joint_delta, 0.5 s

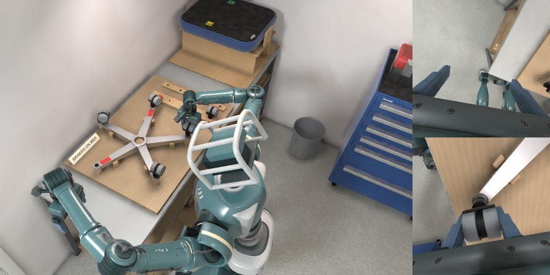R joints 82 93 -86 115 -91 86 -57, 340 -442 131, 0 0 -100, 98 -17 0, 52. L joints 132 37 -119 75 -59 98 -148, 508 261 368, 0 0 -100, 0 -100 0, 110. Torso joints 323. Base. Camera -53 697 1476, 17 -63 -76, -95 -31 5

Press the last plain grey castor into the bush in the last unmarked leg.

R492500495496499486496490 B500500500
